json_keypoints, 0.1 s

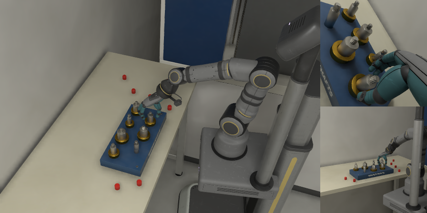R 393 -12 78, 1 0 -100, 97 22 1, 43, tips 13 10 105, 20 66 106, 6 66 106. Base. Camera 254 1010 1118, 7 -72 -69, -99 -12 2
{"arm": {"points": [392.6, -12.0, 198.1, 362.6, -18.8, 77.9, 424.3, -4.8, 78.3], "thumb": [12.7, 10.1, 104.8], "index": [20.2, 65.7, 105.5], "middle": [5.5, 66.3, 105.6]}, "base": [0.0, 0.0, 0.000]}

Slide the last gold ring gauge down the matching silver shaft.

{"arm": {"points": [387.5, -29.8, 248.7, 351.0, -33.8, 128.4, 425.9, -26.0, 129.0], "thumb": [12.8, 5.2, 104.7], "index": [20.2, 72.2, 105.5], "middle": [5.5, 72.0, 105.5]}}
